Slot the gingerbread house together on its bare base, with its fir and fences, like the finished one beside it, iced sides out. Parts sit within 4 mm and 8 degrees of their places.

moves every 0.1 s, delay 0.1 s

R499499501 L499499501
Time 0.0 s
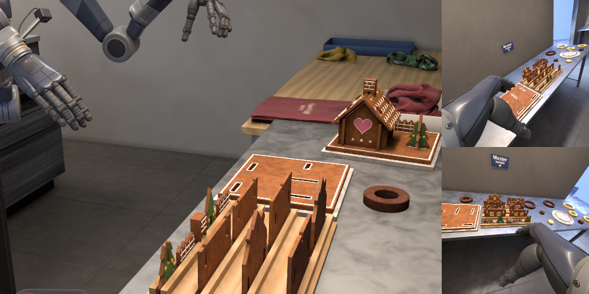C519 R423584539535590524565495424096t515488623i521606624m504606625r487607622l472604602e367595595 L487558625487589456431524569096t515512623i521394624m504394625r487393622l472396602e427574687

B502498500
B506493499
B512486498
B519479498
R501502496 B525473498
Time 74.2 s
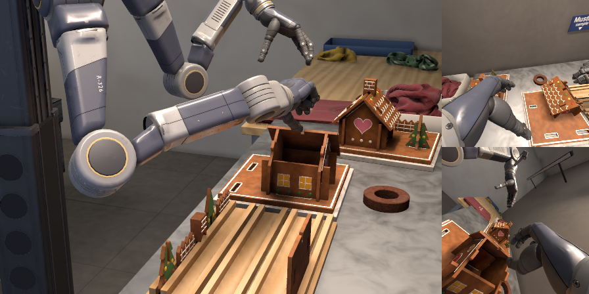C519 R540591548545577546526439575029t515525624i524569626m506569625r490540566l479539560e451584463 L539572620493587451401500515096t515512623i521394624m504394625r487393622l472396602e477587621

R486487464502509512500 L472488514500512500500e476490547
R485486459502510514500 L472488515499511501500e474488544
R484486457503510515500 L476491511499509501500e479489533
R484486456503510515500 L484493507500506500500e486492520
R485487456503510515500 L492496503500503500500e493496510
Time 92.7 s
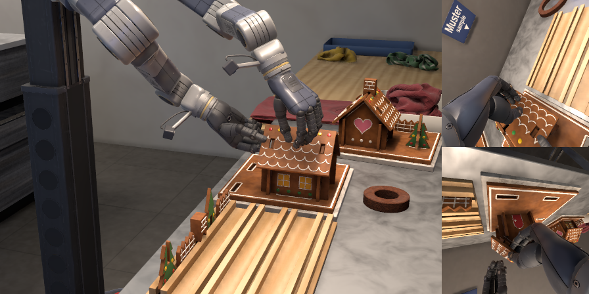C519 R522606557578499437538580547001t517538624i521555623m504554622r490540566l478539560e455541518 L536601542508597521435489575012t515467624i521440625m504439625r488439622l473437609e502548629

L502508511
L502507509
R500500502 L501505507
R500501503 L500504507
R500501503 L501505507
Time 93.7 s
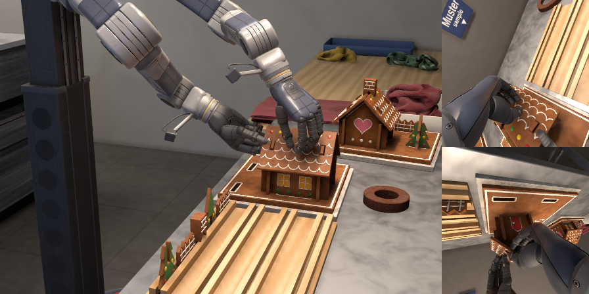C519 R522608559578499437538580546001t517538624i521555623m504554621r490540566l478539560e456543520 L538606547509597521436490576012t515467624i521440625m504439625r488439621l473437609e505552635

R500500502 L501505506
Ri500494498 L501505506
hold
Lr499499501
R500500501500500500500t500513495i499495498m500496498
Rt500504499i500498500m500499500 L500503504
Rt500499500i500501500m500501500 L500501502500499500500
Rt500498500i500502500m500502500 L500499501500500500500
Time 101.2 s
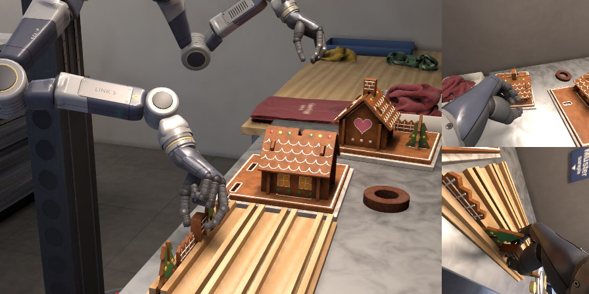C519 R487627500482585450594500466029t515524624i523569625m506569626r490540566l478539560e394570529 L561579658492587451401501517012t515467624i521440625m504439625r488439621l473437609e481584707

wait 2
Rt500506501i499497500m498496501
Rt501510499i499493498m498493497
Rt501511499i499493498m498493497
Rt502512498i499493498m500493497
Rt501513497i499493498m500493497
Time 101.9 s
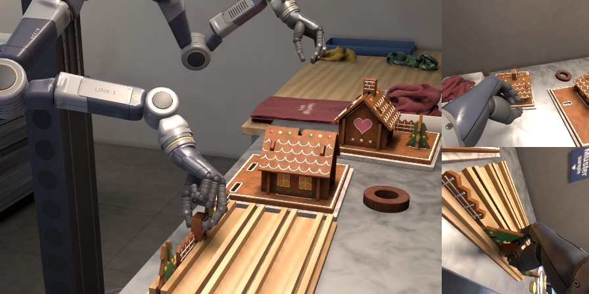C519 R487627500482585450594500466018t515531624i522564624m504564624r490540566l478539560e394570528 L561579658492587451401501517012t515467624i521440625m504439625r488439621l473437609e481584707

Rt500514497i499493498
hold
Rt499515496
Rt499515496
hold
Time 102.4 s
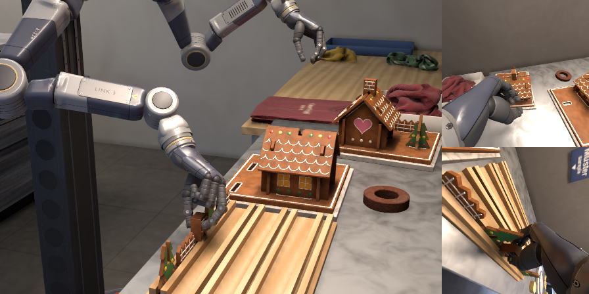C519 R487627500482585451594500466016t514531625i522562624m504563624r490540566l478539560e394570528 L561579658492587451401501517012t515467624i521440625m504439625r488439621l473437609e481584707

hold
R499495501
R499490501
R499485500
R500482500
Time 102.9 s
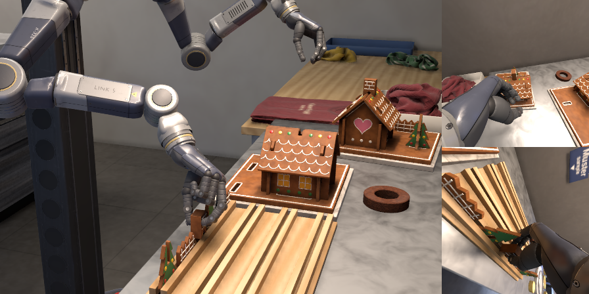C519 R487625500482585451594500466016t514531625i522562624m504563624r490540566l478539560e394569528 L561579658492587451401501517012t515467624i521440625m504439625r488439621l473437609e481584707

R500484501
R499488501
R499493500
hold
hold
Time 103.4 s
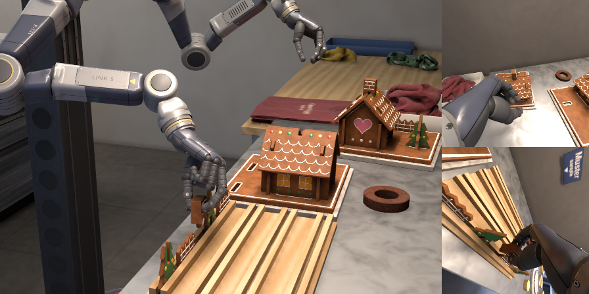C519 R487618500482585450594500466016t514532625i522562624m504563624r490540566l478539560e394567526 L561579658492587451401501517012t515467624i521440625m504439625r488439621l473437609e481584707

hold
R500489502
R503478506e506493491
R511470514
R519466522
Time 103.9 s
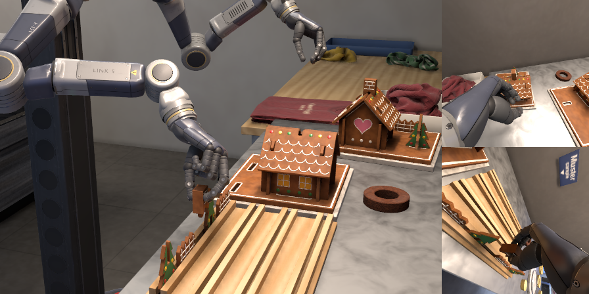C519 R489612501482585450594500466016t514531625i522562624m504563624r490540566l478539560e395565524 L561579658492587451401501517012t515467624i521440625m504439625r488439621l473437609e481584707

R525469530501501501500
R529474534
R531479536e551499495
R531482537500501500500e553496498
R531483537e555496503
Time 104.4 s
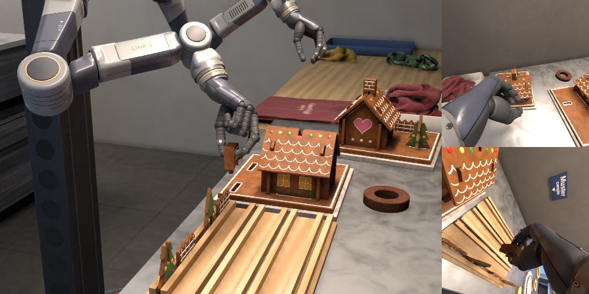C519 R505597519481585451594501465016t514532625i522562624m504563624r490540566l478539560e417565520 L561579658492587451401500517012t515467624i521440625m504439625r488439621l473437609e481584707

R532484537501501500500e555495508
R533485538e554492512
R533485538e552490515
R532485538500500499500e549489519
R532486537501501499500e547487522
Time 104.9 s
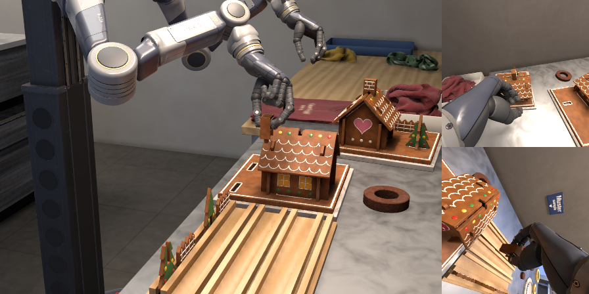C519 R524589539480586453593501463016t514532625i522562624m504563624r490540566l478539560e447561524 L561579659492587451401501517012t515467624i521440625m504439625r488439621l473437609e481584707

R532488537e544486526
R531491537e540487529
R526497532500500500500e531490527
R520503524e521494522
R511508513501500499500e510499513
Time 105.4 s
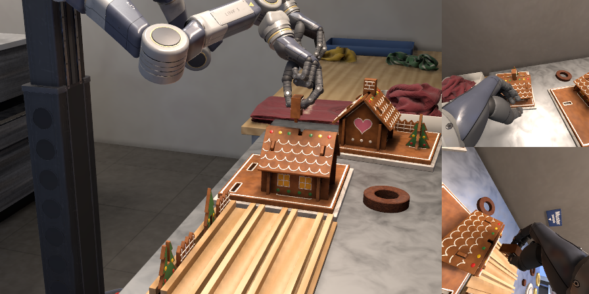C519 R541585558479586454592502462016t514532625i522562624m504563624r490540566l478539560e469555538 L561579659492587451401501517012t515467624i521440625m504439625r488439621l473437609e481584707

R502511503
R498508499
hold
hold
hold
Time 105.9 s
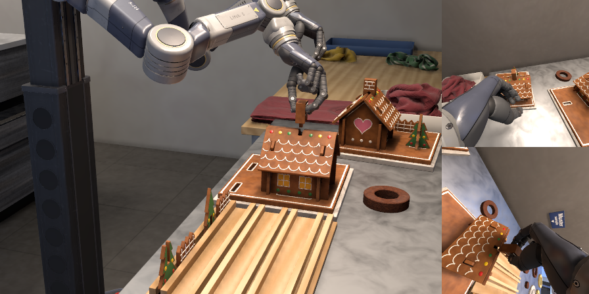C519 R543588560480587454592501462016t514532625i522562624m504563624r490540566l478539560e471555541 L561579659492587451401501517012t515467624i521440625m504439625r488439621l473437609e481584707

R499501498501501500500
R500502497
R500503498
R499505499
R498506499
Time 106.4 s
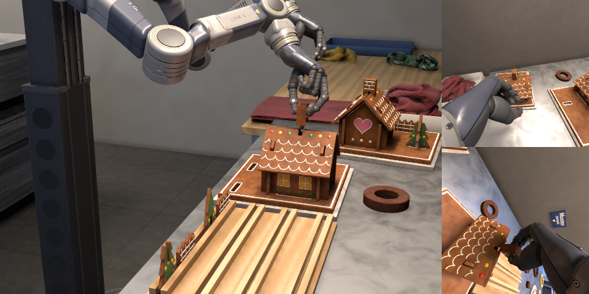C519 R543590560479587455592502461016t514532625i522562624m504563624r490540566l478539560e471556541 L561579659492587451401500517012t515467624i521440625m504439625r488439621l473437609e481584707

R498506499
R499506500
R499506500
R498506500
R498506499
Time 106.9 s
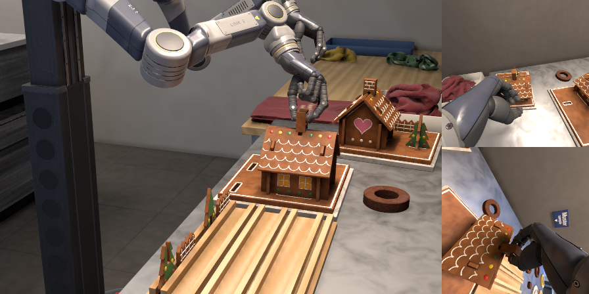C519 R543593560479587455592502461016t514532625i522562624m504563624r490540566l478539560e470557542 L561579659492587451401501517012t515467624i521440625m504439625r488439621l473437609e481584707

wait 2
R499500500t500511497i500495499m500495498
Rt500504499i500498499m500498499
Rt500499500i500501500m500501500
Rt500498500i500502500m500502500
Rt500497500i500503500m500503500
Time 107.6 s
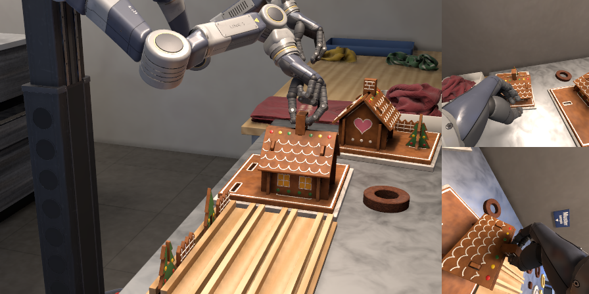C519 R543595559479587455592502461019t513530625i522564624m503564624r490540566l478539560e470558542 L561579659492587451401501517012t515467624i521440625m504439625r488439621l473437609e481584707

Rt500496500i500504500m500504500
Rt501488499i501512501m501511501
Rt501490499i501510501m502508501
Ri501505501m502505501
Rt501498500
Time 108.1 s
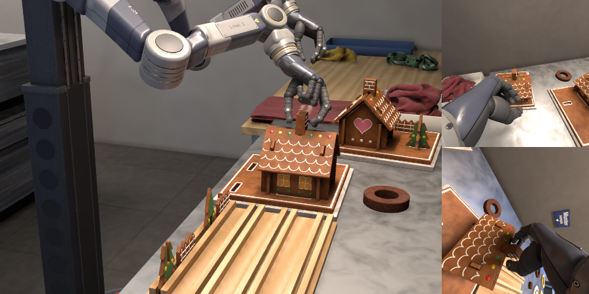C519 R543595560479587455592502461041t514519624i523575625m505574625r490540566l478539560e470558542 L561579659492587451401501517012t515467624i521440625m504439625r488439621l473437609e481584707

R498499500t501500500
R498499499i501500500m501500500
hold
hold
hold
R498490500t500505500i500496500m500496500
